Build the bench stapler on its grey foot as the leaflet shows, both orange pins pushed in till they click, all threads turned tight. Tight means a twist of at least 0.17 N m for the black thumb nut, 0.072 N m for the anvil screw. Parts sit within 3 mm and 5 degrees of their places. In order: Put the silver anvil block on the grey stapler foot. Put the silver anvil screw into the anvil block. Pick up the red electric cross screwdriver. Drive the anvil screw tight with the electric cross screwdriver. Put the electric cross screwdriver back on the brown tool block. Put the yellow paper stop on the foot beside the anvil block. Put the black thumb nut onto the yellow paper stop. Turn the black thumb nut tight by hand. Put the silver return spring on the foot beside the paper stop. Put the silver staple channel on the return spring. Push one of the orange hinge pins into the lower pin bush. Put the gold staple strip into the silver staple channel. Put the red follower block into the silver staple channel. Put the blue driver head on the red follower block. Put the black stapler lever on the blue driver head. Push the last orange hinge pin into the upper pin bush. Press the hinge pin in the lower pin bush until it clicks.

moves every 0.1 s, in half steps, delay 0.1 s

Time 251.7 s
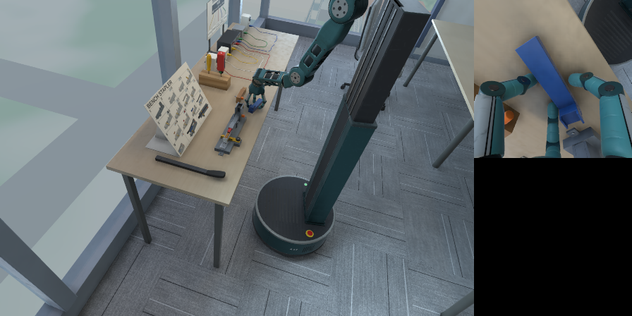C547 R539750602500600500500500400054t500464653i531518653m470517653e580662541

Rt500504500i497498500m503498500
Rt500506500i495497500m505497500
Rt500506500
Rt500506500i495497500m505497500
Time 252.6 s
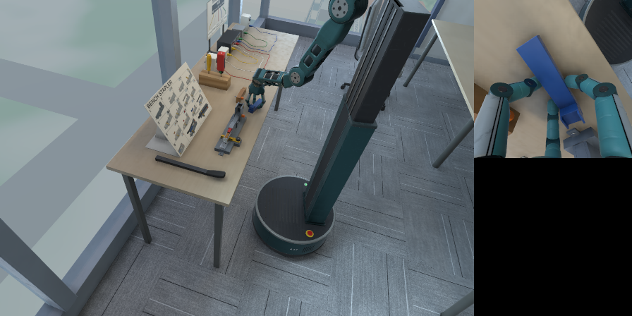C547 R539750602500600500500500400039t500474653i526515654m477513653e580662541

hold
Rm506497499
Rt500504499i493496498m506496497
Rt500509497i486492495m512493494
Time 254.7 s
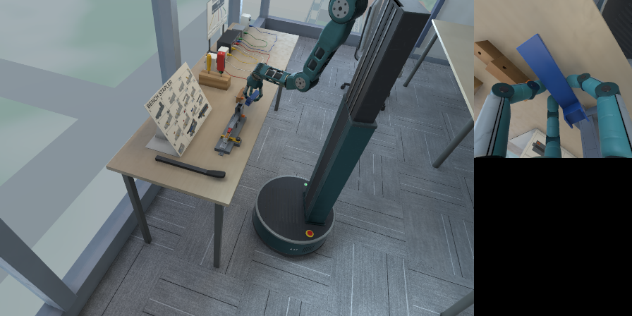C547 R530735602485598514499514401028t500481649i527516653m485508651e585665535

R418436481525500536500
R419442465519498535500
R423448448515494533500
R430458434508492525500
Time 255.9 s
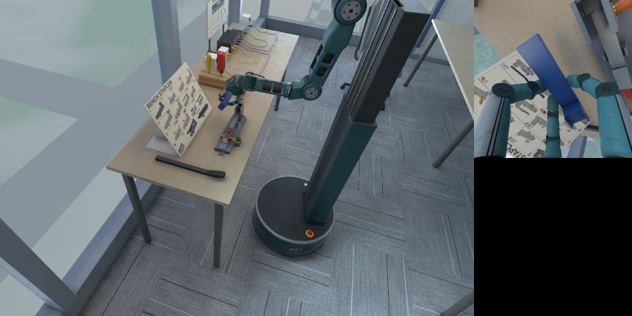C547 R494713555456587522508529405028t500481649i527516653m486508650e588666522

R508538399480494454500
R510550405478496450500
R513556413476498450500
R513556435479500460500
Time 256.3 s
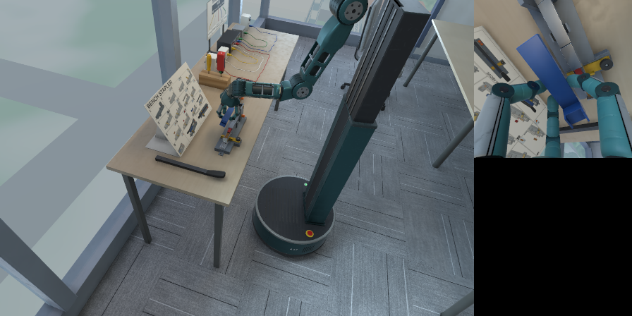C547 R497723533486599508518511402028t500481649i527516653m486508650e576664518

R511550459486500473500
R506528479493500485500
hold
R502500500
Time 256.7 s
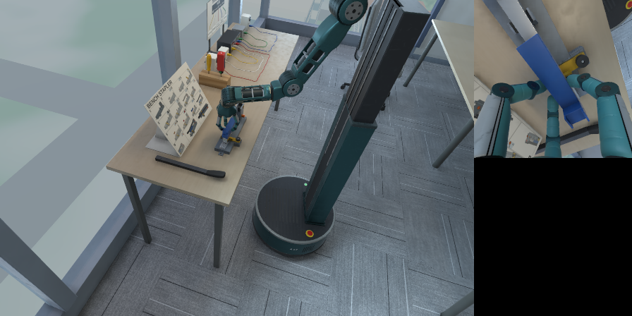C547 R499731525504600500519499402028t500481649i527516653m486508650e564659516

hold
hold
R502500500500500504500
R504502500503502510500
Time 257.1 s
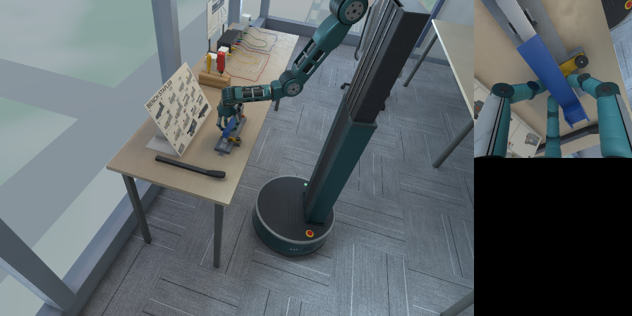C547 R499731525504600500519499402028t500481649i527516653m486508650e564659516

R506502499505502512500
R508502499505500510500
R504506500502500506500
R500508500
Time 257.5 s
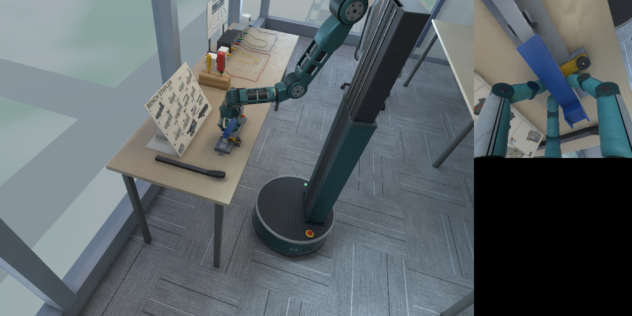C547 R500732525497600503518503402028t500481649i527516653m486508650e569661516

R498506500
R498502500
R496498500
R496498502
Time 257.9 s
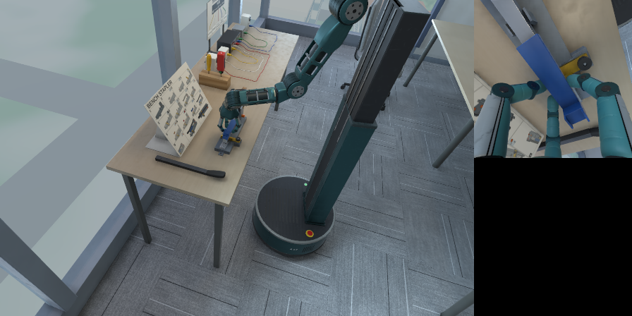C547 R500733525496600503518503402028t500481649i527516653m486508650e569661516

R496502502498500494500
R496504500495500488500
R496504500495500486500
R496504502497500484500
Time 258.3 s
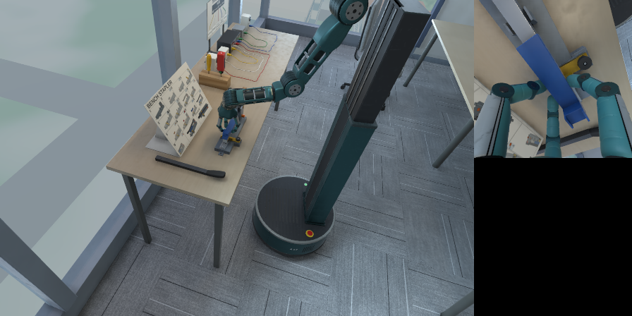C547 R499734525502600500518500402028t500482649i527516653m486508650e565660516

R498502500497500490500
hold
hold
hold
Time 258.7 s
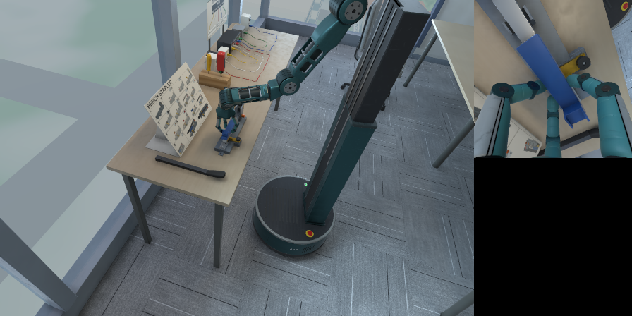C547 R499734525507600499518497402028t500482649i527516653m486508650e561658516

hold
R500502502
R502506502
R502512502
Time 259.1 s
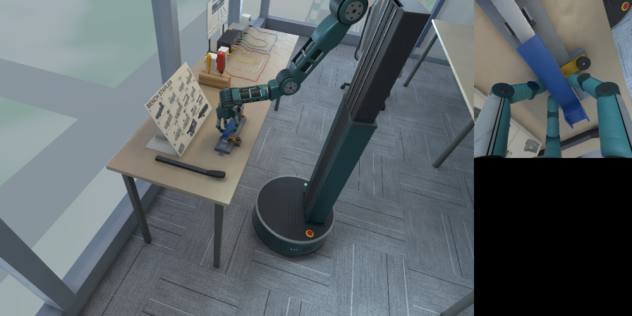C547 R499735525507600499518497402028t500482649i527516653m486508650e561658516

R502516502
R500510502
hold
hold
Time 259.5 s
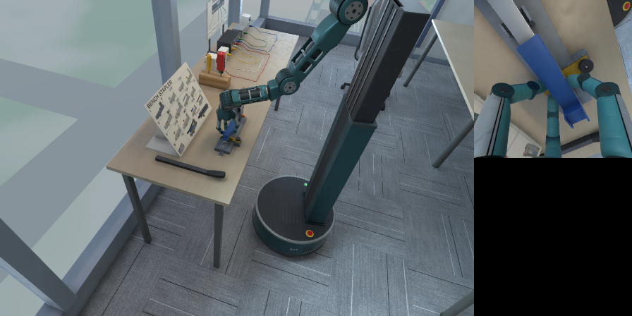C547 R499737526507600499518497402028t500482649i527516653m486508650e560657516

R500500500t500504498m511494494
R502500500t500499500i486492494m505497497
R502500500502500498500t500490502i495497498m493504501
Rt500485503i502501499m485509502
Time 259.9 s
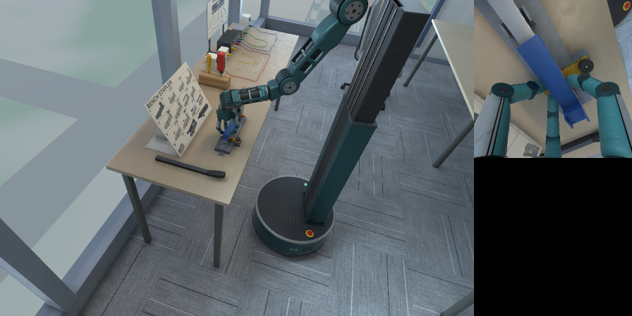C547 R499737526507600499518498402029t500481649i528516653m485508650e560657516

R500500498500500500500t500485503i503502499m484509502
Rt500489502m485508502
Rt500496500m494504500
Rm499501500
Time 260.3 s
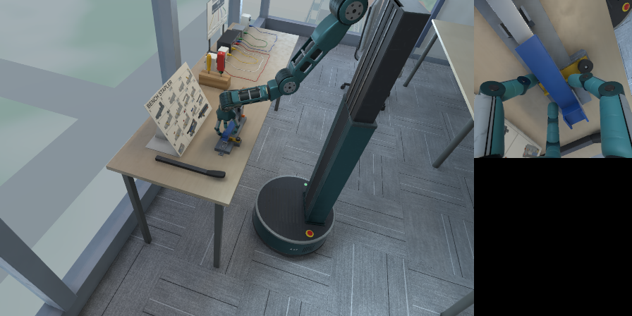C547 R499737525508600499518498402054t500464653i530517652m469518653e560657516

Rt500501500
hold
R502500500
hold
R502500500
hold
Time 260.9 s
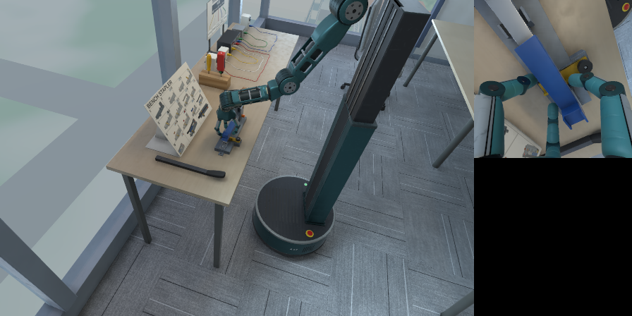C547 R500737525508600499518498402054t500465653i531518652m469518652e560657516

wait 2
R500476500t500505500i497498500m504498500
R498450500500502504500
R488430499502510520500t500505500m504498500
R480422496501520536500t500501500i499500500m501499500
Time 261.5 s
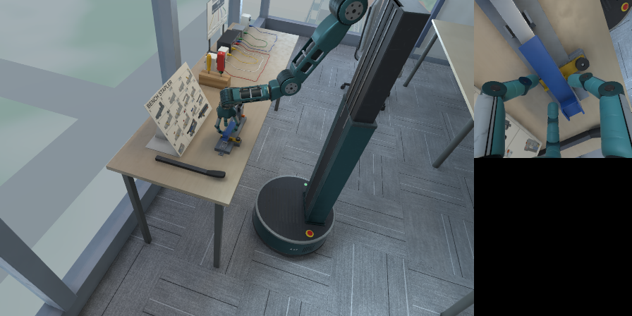C547 R499732525506600499518498402049t500468653i529517652m472516652e563658516

R485434483498528546500t500505499i495497499m506497499
R499454468492532549500t500501500i499499500m501499500
R530476445484534546500t500503499i498499499m503498499
R556492429475532540500t500498501i500500501m499501501
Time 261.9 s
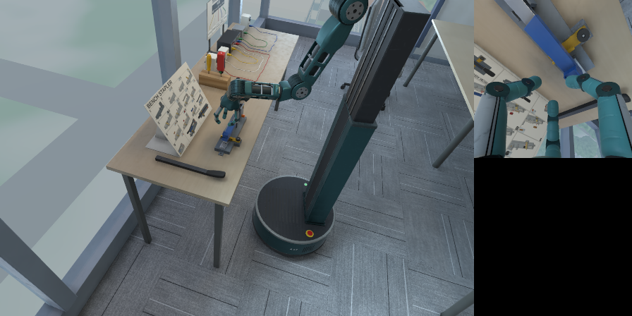C547 R496718522475597499499499400041t500472652i526515652m475514652e575663516

R572500424470530531500
R578506423468528521500
R580508425465526513500t500499500
R580510425462526505500
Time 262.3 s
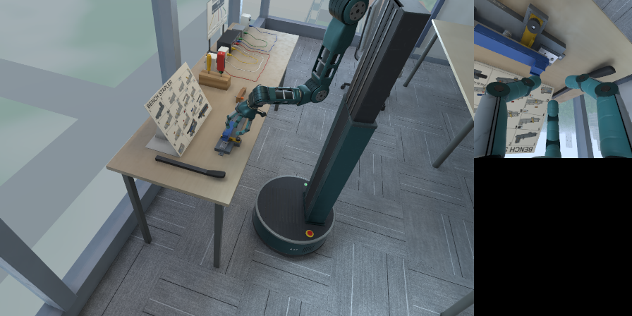C547 R510717505451586489478476405043t500471653i526515652m474515653e595667519

R580510429457530494500
R582510431453534486500
R579512433452536478500
R577516437453536472500
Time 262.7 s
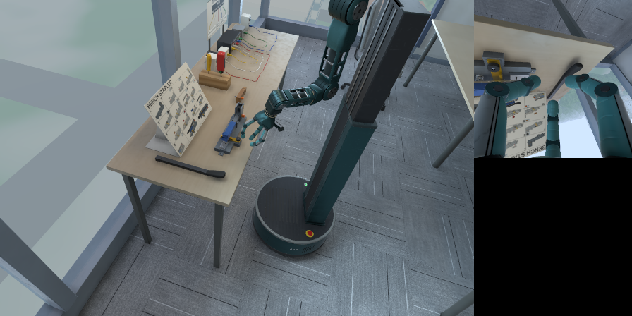C547 R528719489448582476457450424043t500470653i526515653m474515653e606667525

R577520435457534469500
R577524433461532467500
R565526442467528471500
R552524455476522478500
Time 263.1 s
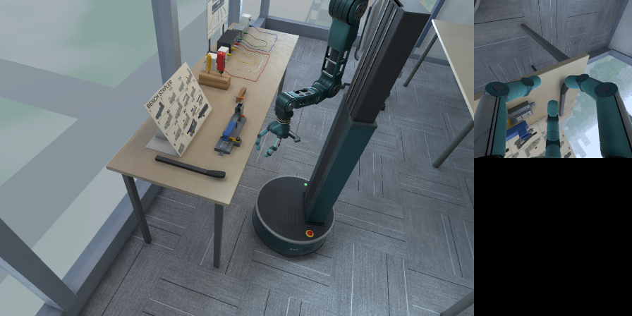C547 R545723475457582463430444457043t500470653i526515653m474515653e610666529

R528516476487512487500
R509506491
hold
hold
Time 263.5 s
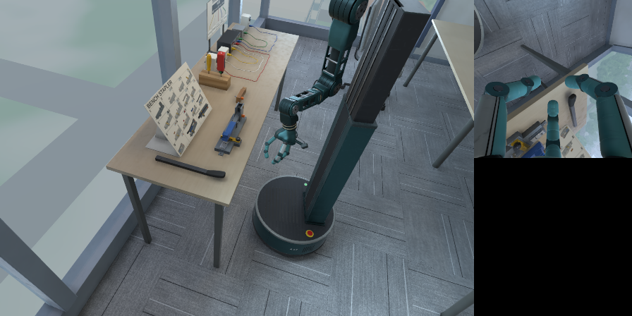C547 R552726469461582459420448471043t500470653i526515653m474515653e611666530

hold
B506500498
B515500495
B526500492
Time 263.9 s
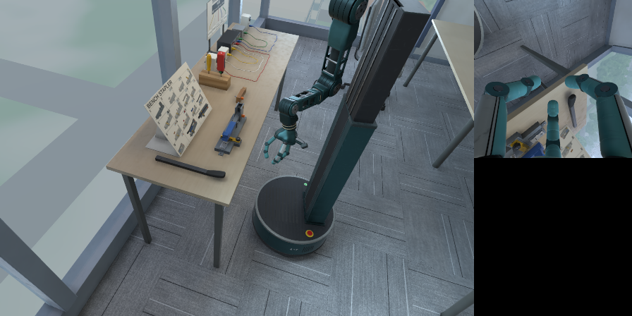C547 R551726469461582458420448471043t500470653i526515653m474515653e610666530

B537500489
B546499486
B553499484
B559499484
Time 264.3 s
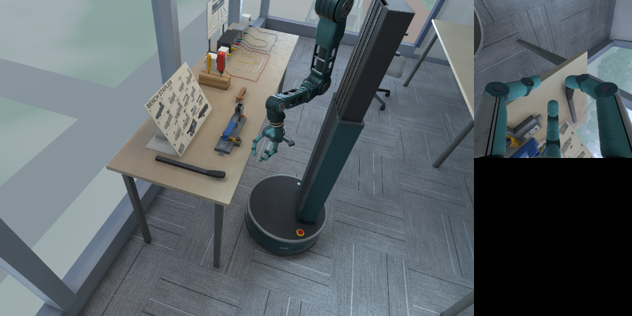C547 R535726473460582460419448473043t500470653i526515653m474515653e595666532

B563499483
B565499481
B567499480
B565499481
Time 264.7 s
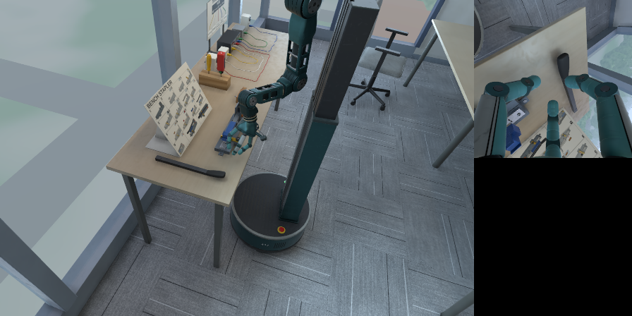C547 R505726481458582462418448478043t500470653i526515653m474515653e569666537

B562499482
B556499484
B549499485
B540499488
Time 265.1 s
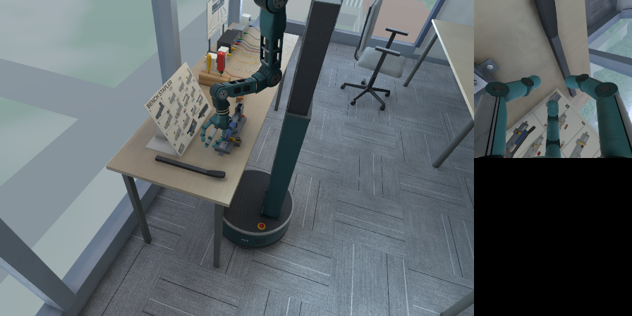C547 R475726491456582464416448482043t500470653i526515653m474515653e543666543

B531500492
B521500496
B510500497
hold
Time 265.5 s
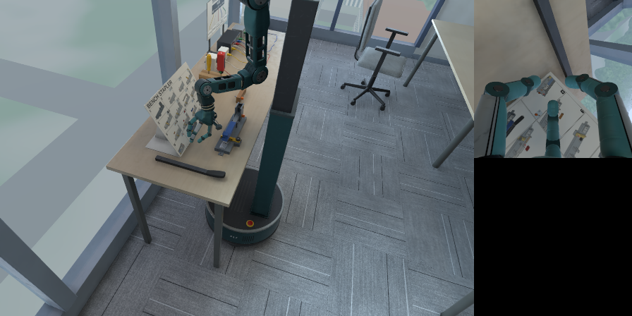C547 R460726497455582465416448485043t500470653i526515653m474515653e529666547

hold
hold
hold
hold
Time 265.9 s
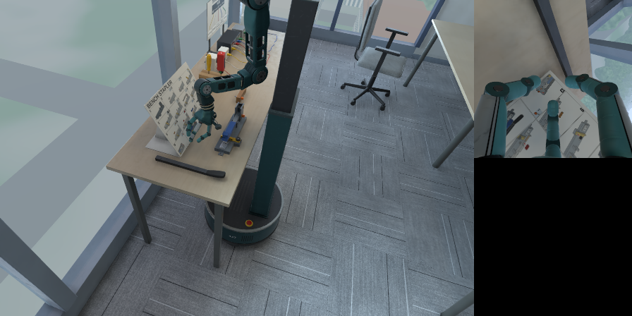C547 R461726497455582466416448485043t500470653i526515653m474515653e529666547

hold
hold
hold
R498516476507504486500
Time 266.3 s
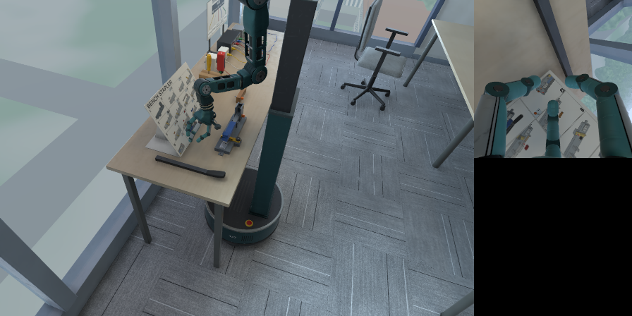C547 R460726497455582465416448485043t500470653i526515653m474515653e529666547

R490536453515508471500
R485544436519508462500
R485548427522510457500
R490538424523508461500
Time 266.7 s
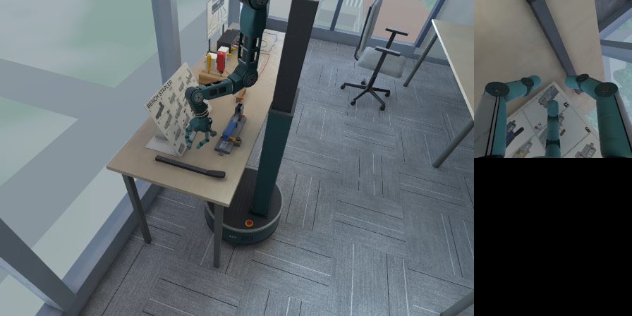C547 R459733488469592475408465485043t500470653i526515653m474515653e514667538

R499520426520504468500
R508508428517500471500
R514514457517494477500
R518528499517488487500
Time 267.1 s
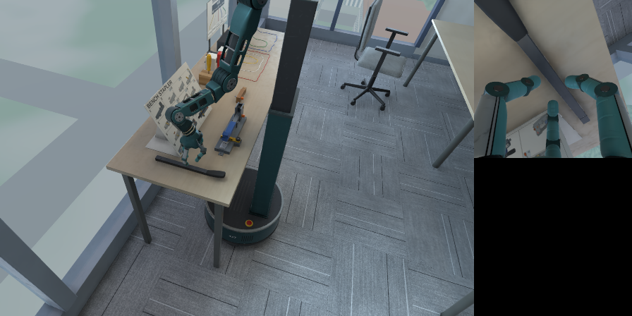C547 R459739472493599492401492485043t500470653i526515653m474515653e492660518

R517526518511488493500
R510512514
hold
R501500502
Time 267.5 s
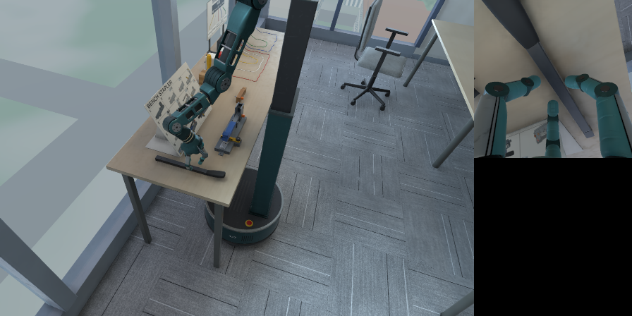C547 R463743473500600500402500478043t500470653i526515653m474515653e488657511

hold
R498510501
R498524501
R498530501
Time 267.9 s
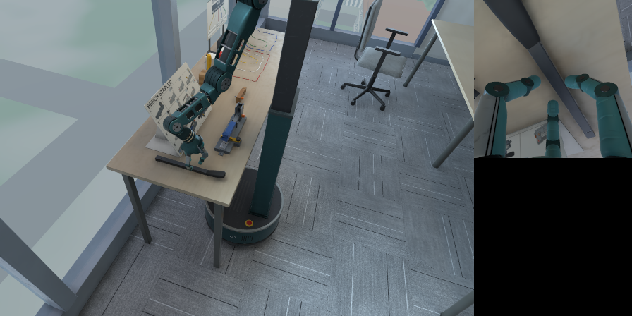C547 R463744473500600500402500478043t500470653i526515653m474515653e487657511

R500530500
R500522500
hold
hold
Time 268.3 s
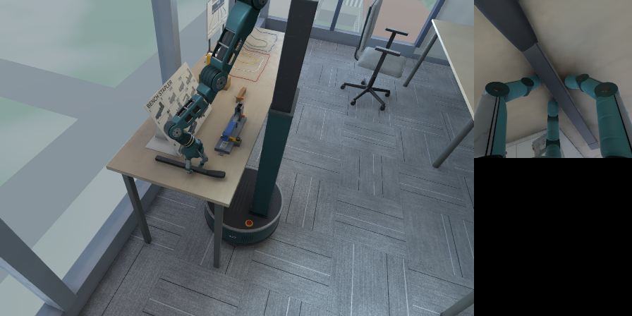C547 R462750473500600500402500478043t500470653i526515653m474515653e483653507

Rt500501500m501499500
Rt500506500i496497500m505497500
hold
Rt500506500i495497500m505497500
